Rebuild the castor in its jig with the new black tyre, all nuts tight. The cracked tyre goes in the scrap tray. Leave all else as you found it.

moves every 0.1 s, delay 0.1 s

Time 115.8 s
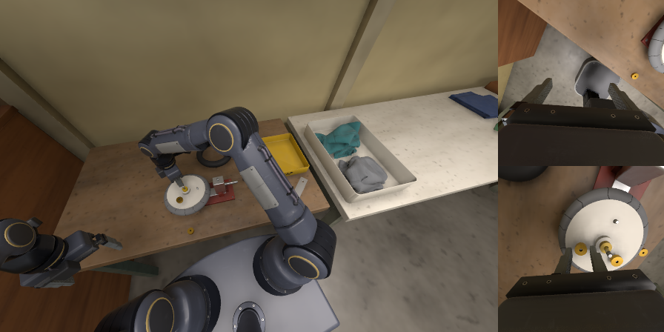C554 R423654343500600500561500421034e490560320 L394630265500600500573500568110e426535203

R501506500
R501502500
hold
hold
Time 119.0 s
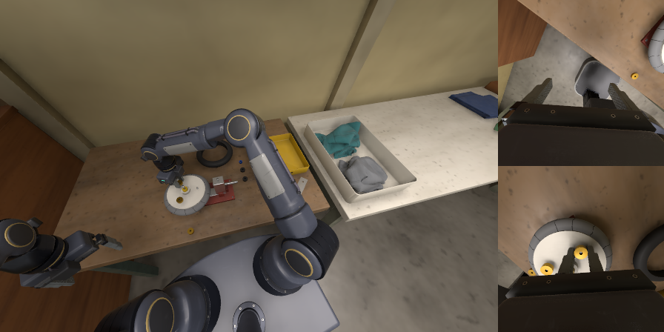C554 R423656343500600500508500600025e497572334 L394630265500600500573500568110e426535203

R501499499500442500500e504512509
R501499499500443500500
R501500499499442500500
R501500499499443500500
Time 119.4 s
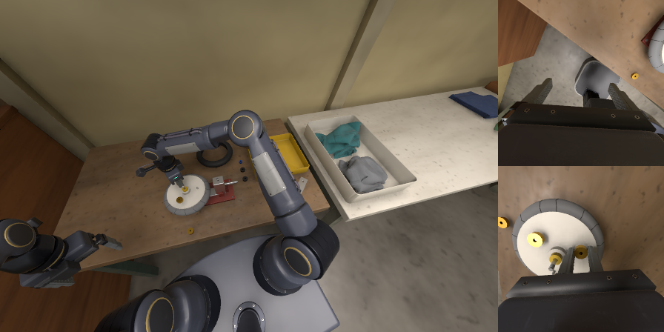C554 R423656343500600501431500572025e498576338 L394630264500600500573500568110e426535203

R502499499500443500500
R502499499500443500500e503511507
R502500499500442500500
R502500499499443500500
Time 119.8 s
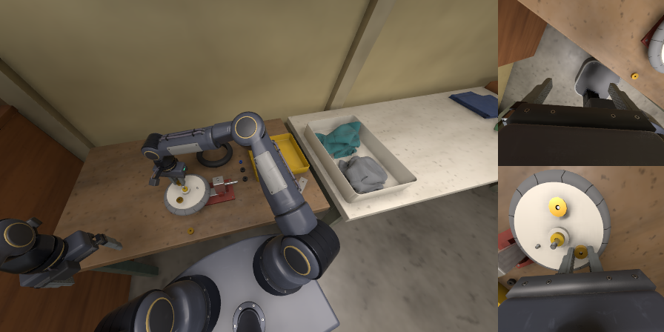C554 R423656343500600500401500486025e500581341 L394630265500600500573500568110e426535203

R502500499500443500500
R502500499500442500500e502512506
R502500499500455500500
R502500499500478500500
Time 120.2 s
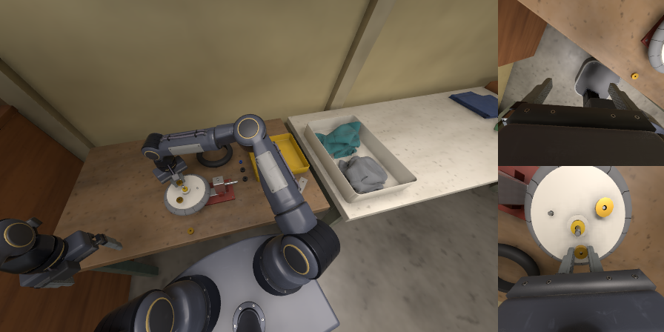C554 R423656343500600500435500424025e500584343 L394630265500600500573500568110e426535203

hold
hold
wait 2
R502500499500501500510
R502500499500503500508
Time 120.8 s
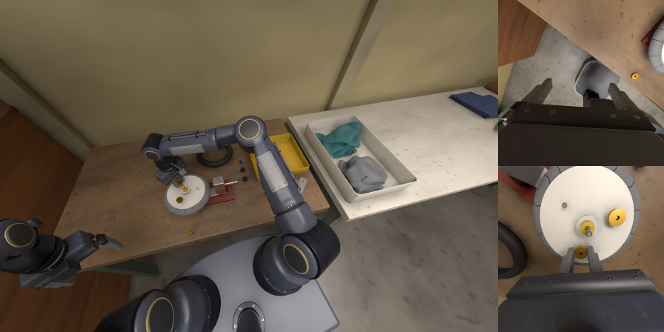C554 R423656343500600500452500413025e501585343 L394630265500600500573500568110e426535203

R502500499500509500500
R501500499500517500500
R501499499500533500500
R501499500500548500500
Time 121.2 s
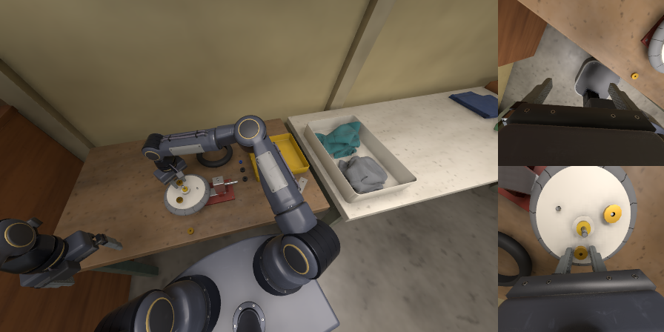C554 R423656343500600500436500423033e500584343 L394630265500600500573500568110e426535203

R501498500500555500500e498493496
R501499500500557500500
R501499499500557500500
R501499499500557500500
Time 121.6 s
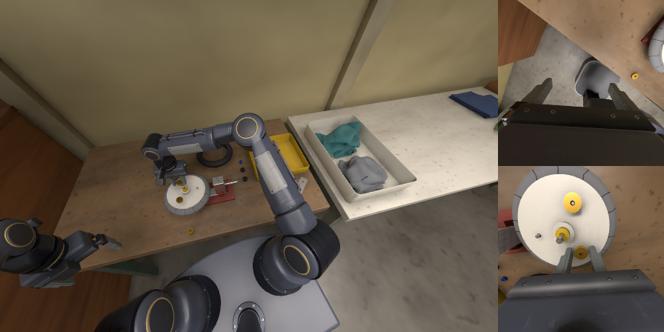C554 R423656343500600500400500503033e499579340 L394630265500600500573500568110e426535203

R501499499500557500500e498493495
R501499500500558500500
R502499500500558500500
R501499500500559500500
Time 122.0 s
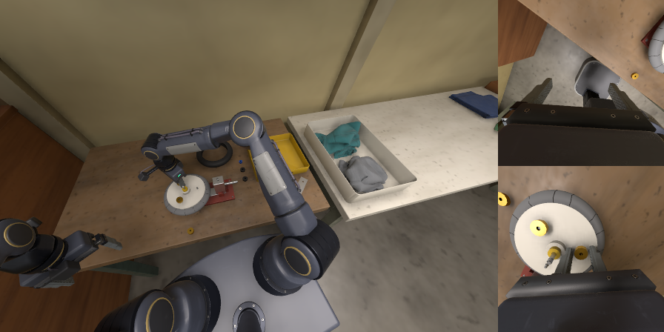C554 R423656343500600500435500576033e498575337 L394630265500600500573500568110e426535203

R501499499500557500500e496492494
R501499500500557500500
R501499499500557500500
R501499499500557500500
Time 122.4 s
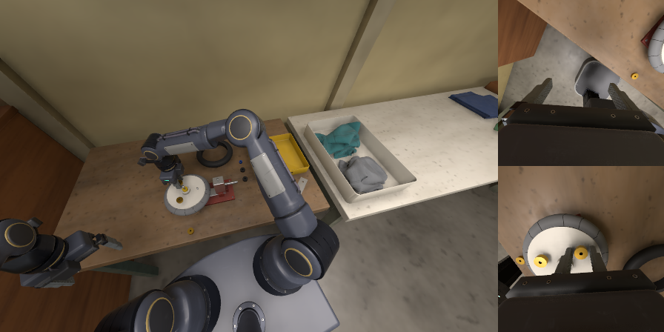C554 R423656343500600500514500599033e496572334 L394630265500600500573500568110e426535203

R501499499500557500500
R502499500500558500500e496492491
R501499500500558500500
R501500500500558500500
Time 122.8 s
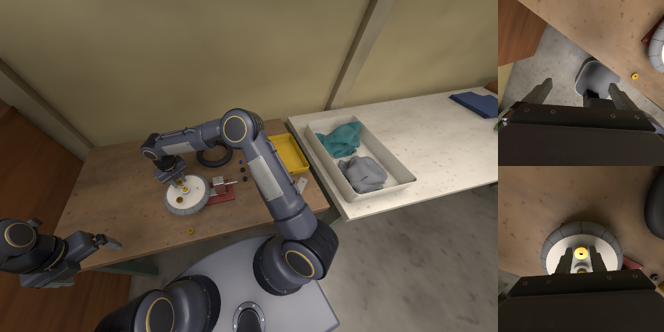C554 R423656343500600500582500557033e494568330 L394630265500600500573500568110e426535203

R501499499501558500500
R501499499501558500500e495492490
R501499499500557500500
R501500500500557501500
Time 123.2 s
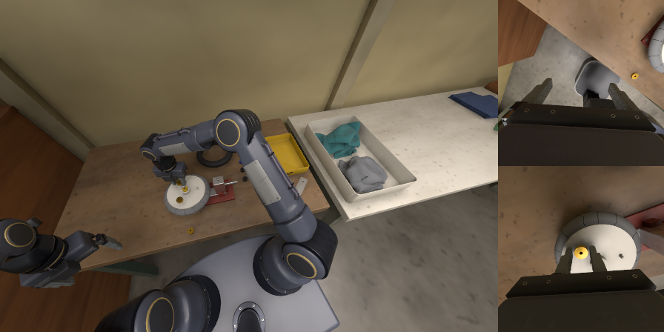C554 R423656343500600500597500476033e492564325 L394630265500600500573500568110e426535203

R501499500500557501500
R502498499500553500500
R501499499500534500500
R501499500500513500500
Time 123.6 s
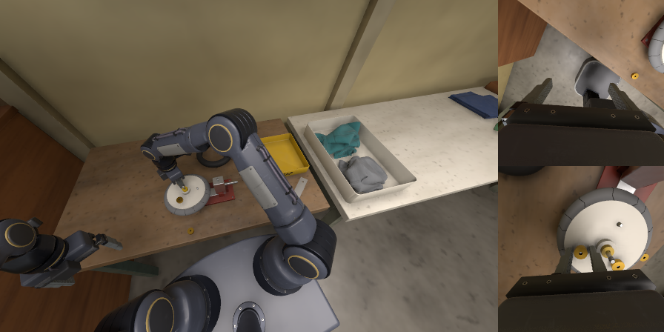C554 R423656343500600500559500419033e489562320 L394630265500600500573500568110e426535203

hold
hold
hold
R501499499500499500467
R501499499500497500500
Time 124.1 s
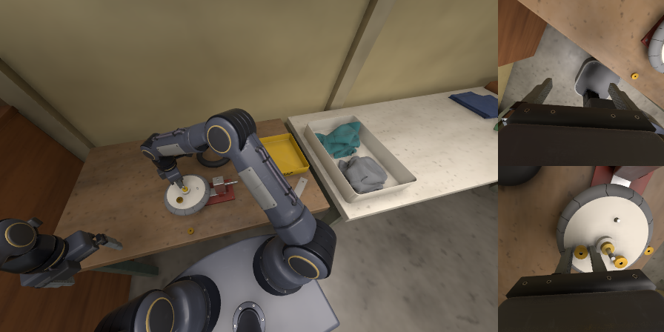C554 R423656343500600500558500418033e489562320 L394630265500600500573500568110e426535203

R501500500500492500500
R502500500500484500500
R502499500500467500500e506505510
R501499499500451500500
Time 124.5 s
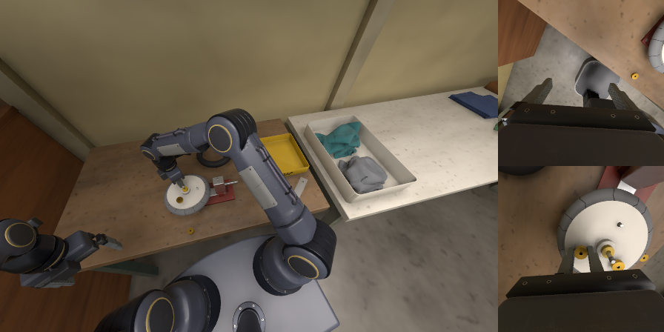C554 R423656343500600500571500430025e489562321 L394630265500600500573500568110e426535203

R501499499500444500500
R501499499500442500500
R501499500500443500500
R501499500500442500500e508510514
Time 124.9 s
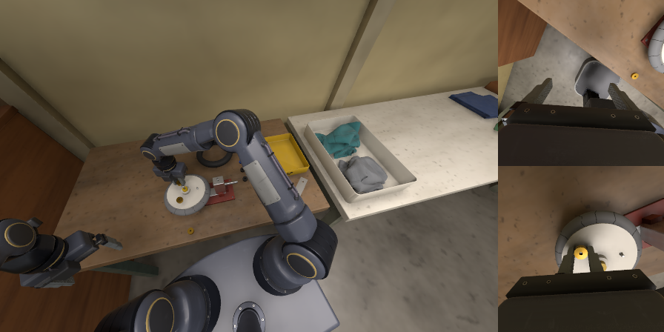C554 R423656343500600500599500512025e493565327 L394630265500600500573500568110e426535203

R501499500500442500500
R501499500499442500500
R501499500500442500500
R501499499500443501500
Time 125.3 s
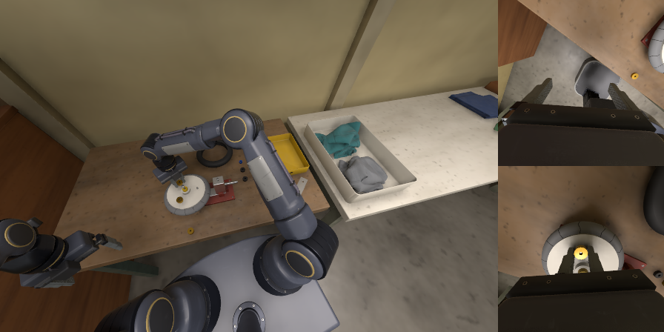C554 R423656343500600500565500576025e495569331 L394630265500600500573500568110e426535203

R501499499500443500500e506511511
R501499500500443500500
R501499500499442500500
R501499499500444500500
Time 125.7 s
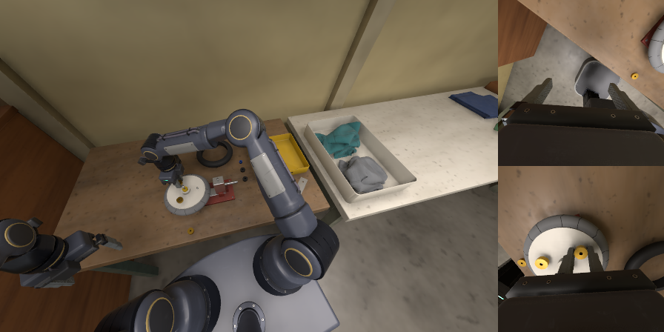C554 R423656343500600500476500597025e497574336 L394630265500600500573500568110e426535203

R501499499500443500500
R502499499500443500500e504511508
R502499499500442500500
R502499499500442500500
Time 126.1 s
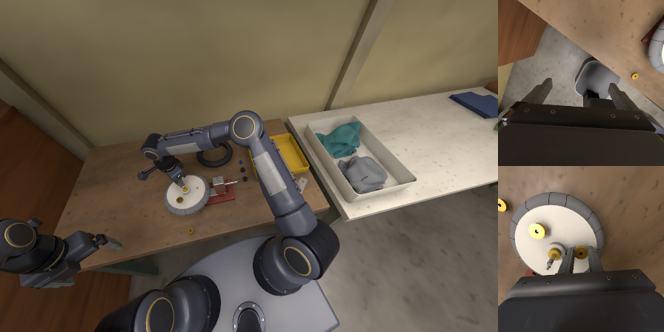C554 R423656343500600501412500548025e499577339 L394630264500600500573500568110e426535203

R502499499500442500500
R501499499500443499500e502512506
R501499499500443499500
R502499499499443500500
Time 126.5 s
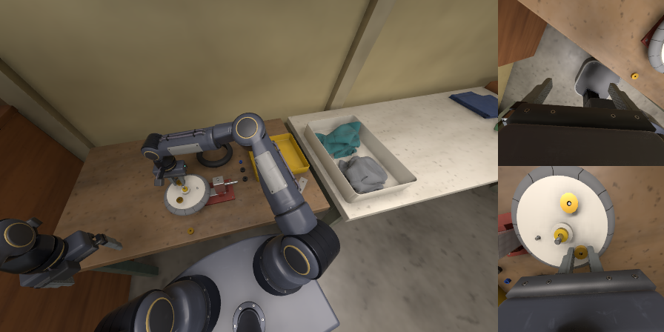C554 R423656343500600501403500476025e500580341 L394630264500600500573500568110e426535203

R502499499499443500500
R502499499500446500500e501510505
R501499499500466500500
R502499499500487500500
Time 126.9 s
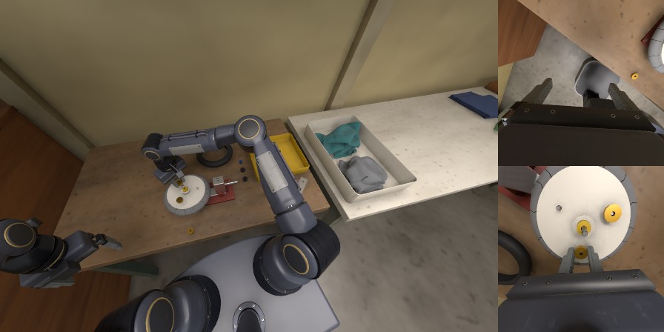C554 R423656343500600500447500415025e501584343 L394630265500600500573500568110e426535203

hold
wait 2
R501499499500501500510
R501499499500503500508
R501499499500508500500
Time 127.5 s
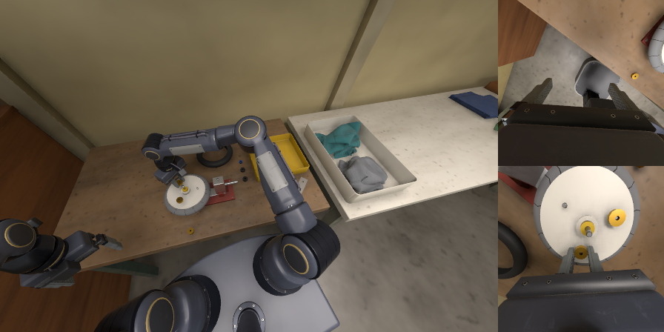C554 R423656343500600500451500413025e501585343 L394630264500600500573500568110e426535203

R501499499500516500500
R501499499500533500500
R501499500500549500500
R501499500500557500500e499495497
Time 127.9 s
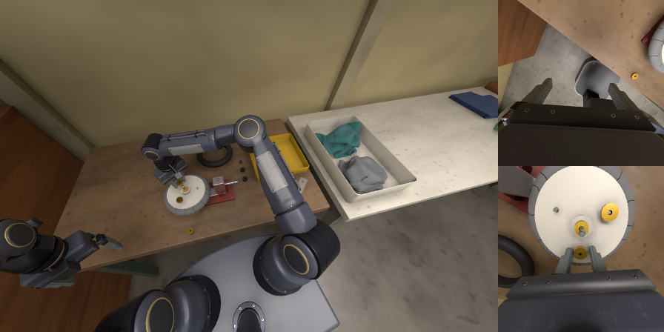C554 R423656343500600500423500436033e500582342 L394630265500600500573500568110e426535203

R502499500500556500500
R502500499500558500500
R501499499500558500500
R501499500500557500500
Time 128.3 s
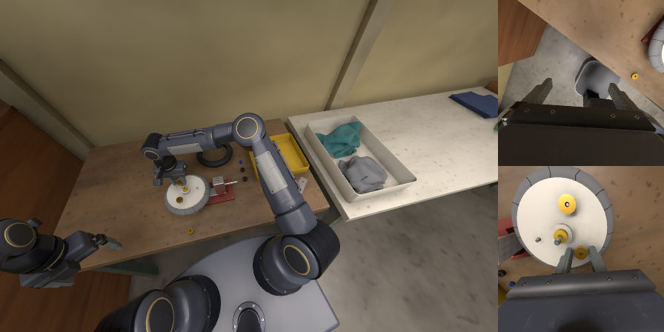C554 R423656343500600500401500513033e499579340 L394630265500600500573500568110e426535203

R501499500500557500500e497493495
R501499500500558500500
R501499500500557500500
R501499500501557500500
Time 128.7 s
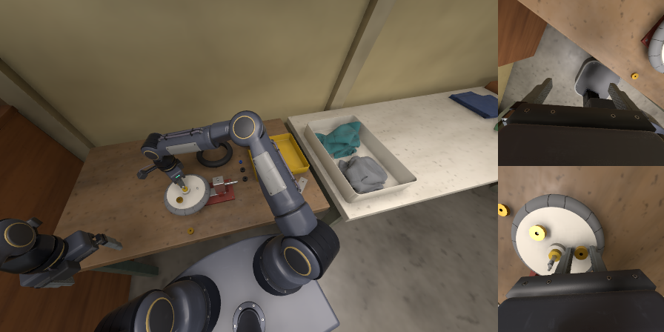C554 R423656343500600500444500583033e498575337 L394630265500600500573500568110e426535203

R501499499500557500500
R501499499500557500500e497492493
R501499500500558500500
R501499499500557500500
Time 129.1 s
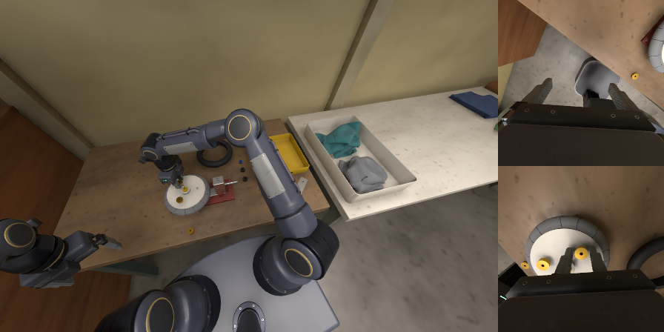C554 R423656343500600500513500599033e497572334 L394630265500600500573500568110e426535203

R501499499500558500500
R502499499500557500500e496492491
R501499500501558500500
R501499500500558500500
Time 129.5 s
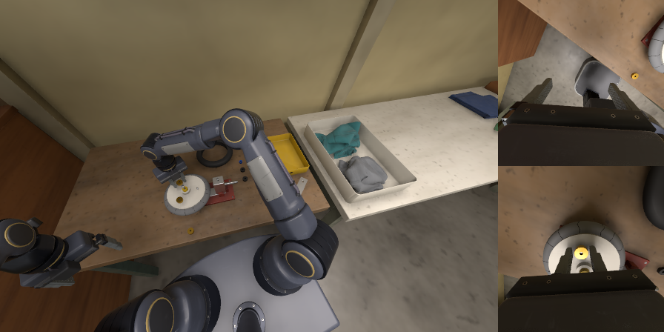C554 R423656343500600500588500547033e494567329 L394630265500600500573500568110e426535203

R501499500500557500500
R502499500500558500500e495493490
R501499499501558500500
R501499499501558500500
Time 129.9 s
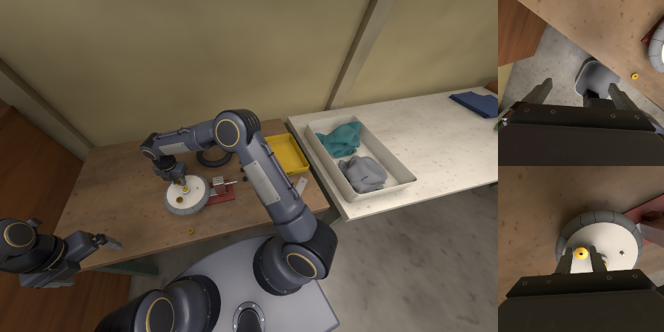C554 R423656343500600500597499477033e492564325 L394630265500600500573500568110e426535203

R501499499500553501500
R501499500500534501500
R501499500500513500500
R501499499500502500500
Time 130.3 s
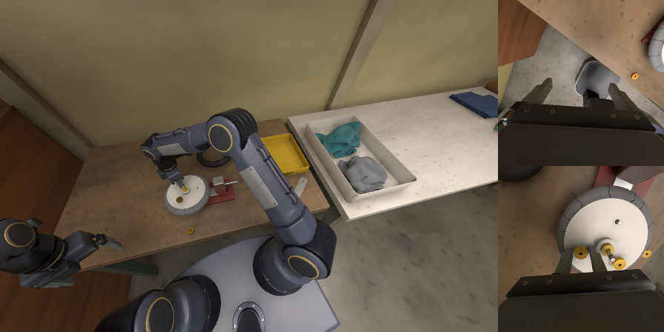C554 R423656343500600500558500418033e489562320 L394630265500600500573500568110e426535203

hold
hold
R502500500500499500467
R502500500500497500500
R501499500500492500500
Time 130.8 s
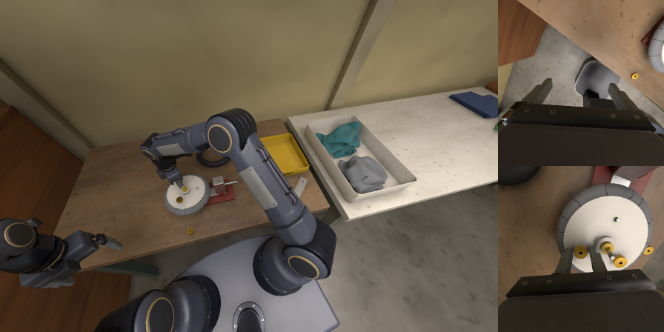C554 R423656343500600500558500419033e489562321 L394630265500600500573500568110e426535203

R501499499500484500500
R501499499500467500500e505505510
R501499499500451500500
R501499500500444500500
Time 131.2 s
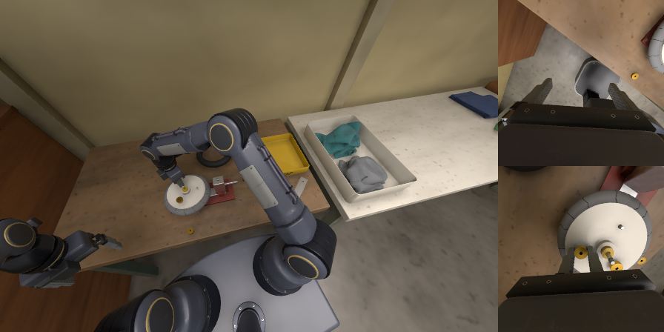C554 R423656343500600500577500436024e490562322 L394630265500600500573500568110e426535203

R502499500500444500500
R501499500500443500500
R501499500500443500500e507511514
R501499500500443500500
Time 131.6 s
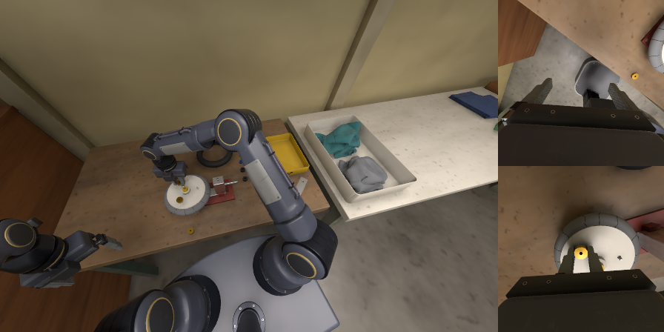C554 R423656343500600500597500523024e494567329 L394630265500600500573500568110e426535203

R501499500500442500500
R501499500500442500500
R501499499500442500500
R501499499500442500500
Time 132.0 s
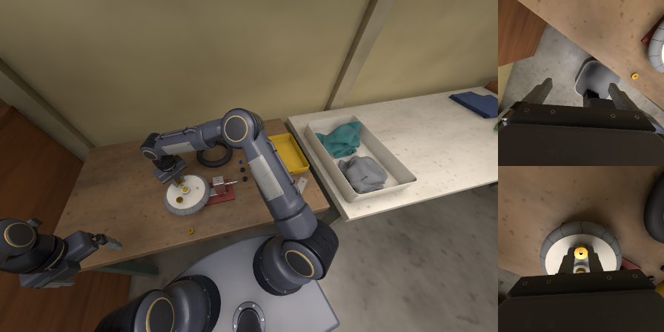C554 R423656343500600500547500588024e496570333 L394630265500600500573500568110e426535203

R501499499500443500500e505512511
R501499500499443500500
R502499500499442500500
R502499499500442500500
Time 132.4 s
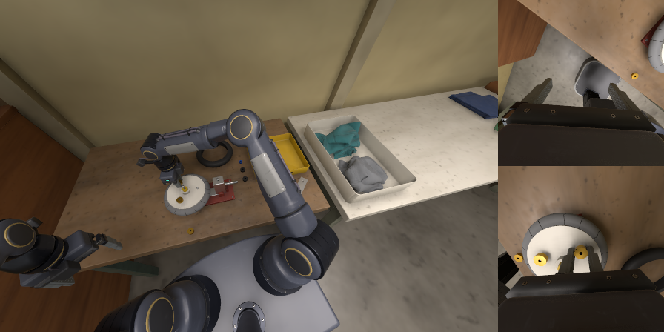C554 R423656343500600500477500597024e498574336 L394630265500600500573500568110e426535203

R501499499500444500500
R501499499500443500500e503512508
R501499499500442500500
R502499499500443500500
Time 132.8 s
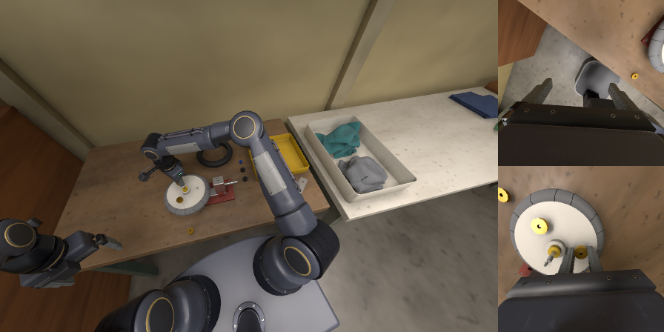C554 R423656343500600500412500547024e499578339 L394630265500600500573500568110e426535203

R502499499500443500500
R502499499500443500500e502512506
R502500499500443500500
R502500499500443500500
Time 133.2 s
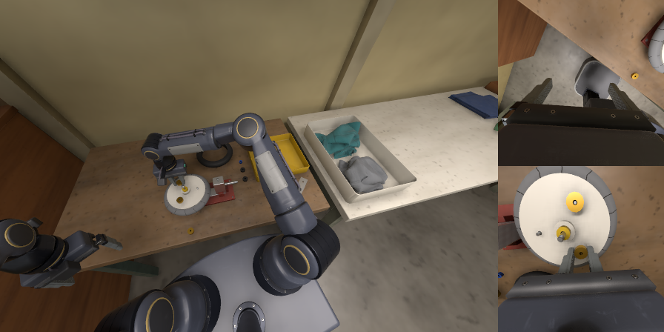C554 R423656343500600501406500466024e500582342 L394630264500600500573500568110e426535203

R502500499500446499500
R502500499500466499500
R502500499499487500500
hold
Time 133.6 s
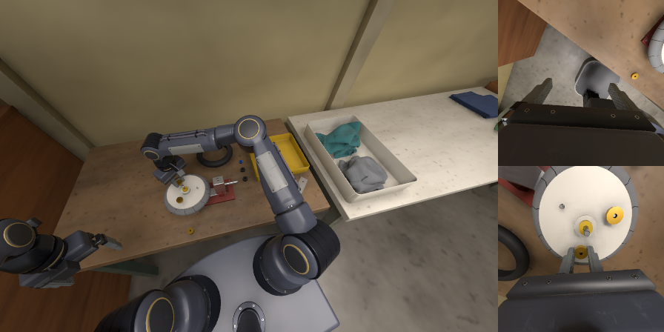C554 R423655343500600500451500413024e501584343 L394630265500600500573500568110e426535203

hold
hold
R501500499500501500510
R501500499500503500509
R502499499500509500500
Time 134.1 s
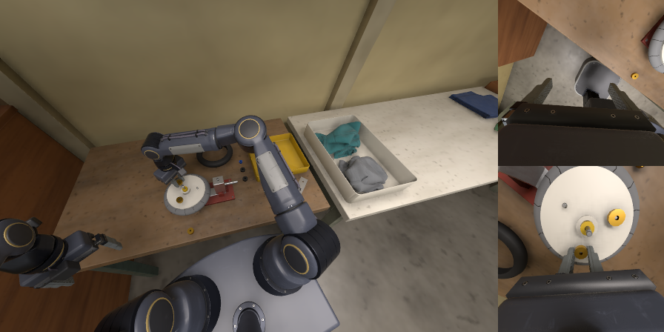C554 R423655343500600500450500413024e500584343 L394630265500600500573500568110e426535203

R502499499500517500500e500499500
R501499500500533500500
R501500500500548500500
R501499499500556500500e498493496
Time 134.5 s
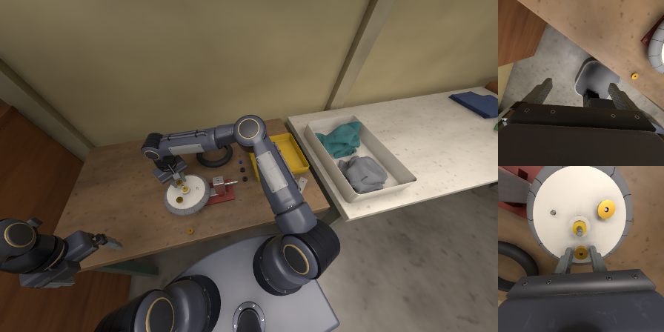C554 R423656343500600500417500444033e500583342 L394630265500600500573500568110e426535203

R501499499500557500500
R501499499500557500500
R501499500500558500500
R501499500500557500500e498492495
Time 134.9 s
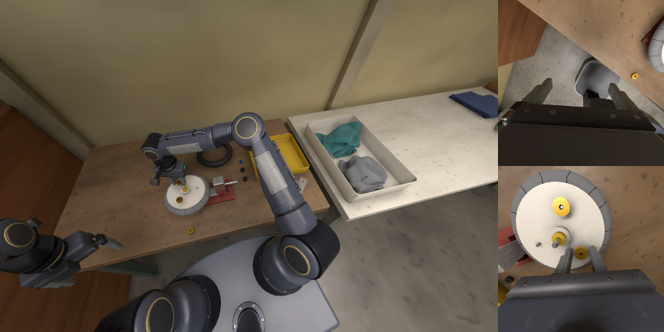C554 R423656343500600500401500514033e499580340 L394630265500600500573500568110e426535203

R501499500500556500500
R501499500501557500500
R501499499500557500500e497492494
R501499499500557500500
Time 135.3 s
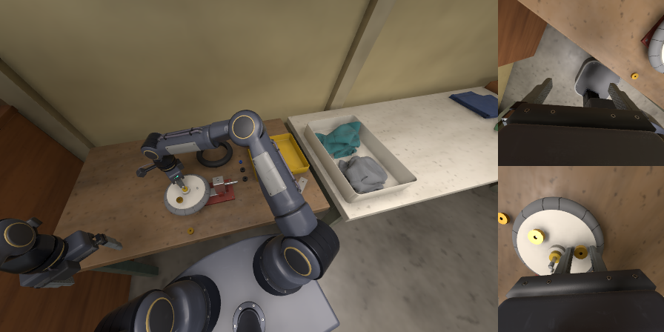C554 R423656343500600500453500588033e498575337 L394630265500600500573500568110e426535203

R502499500500556500500
R501499500500557500500
R501499499500557500500e496492493
R501499499500557500500
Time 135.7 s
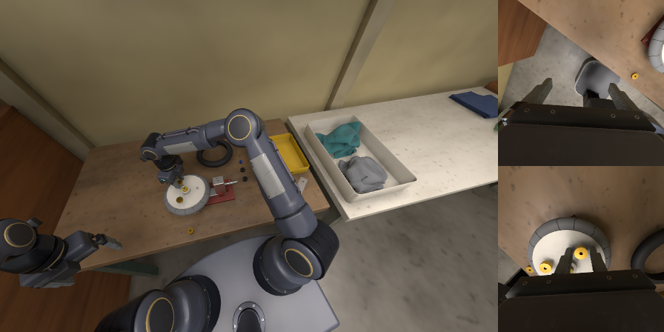C554 R423656343500600500524500597033e497572334 L394630265500600500573500568110e426535203

R501499499500557500500
R501499500500557500500
R501499500500558500500
R501499500500556500500e495493490
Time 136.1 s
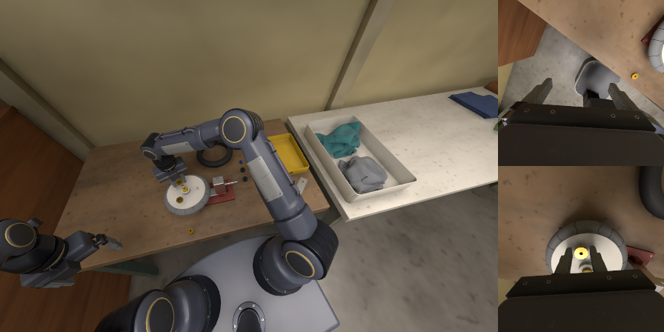C554 R423656343500600500592500538033e494567329 L394630265500600500573500568110e426535203

R501499499501557500500
R501499499501558500500
R502499499500554500500e495494491
R502500500500533501500
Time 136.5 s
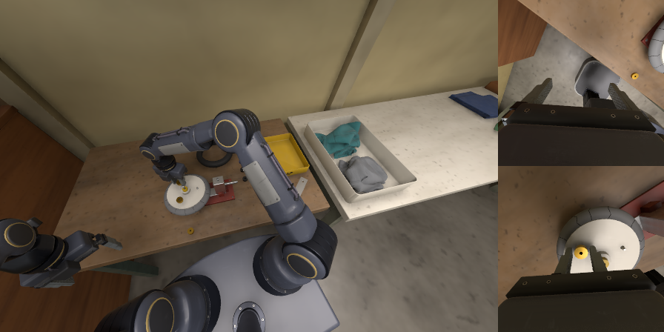C554 R423656343500600500591500459033e491564324 L394630265500600500573500568110e426535203

R501500500500513501500
R501499499500502500500
hold
hold
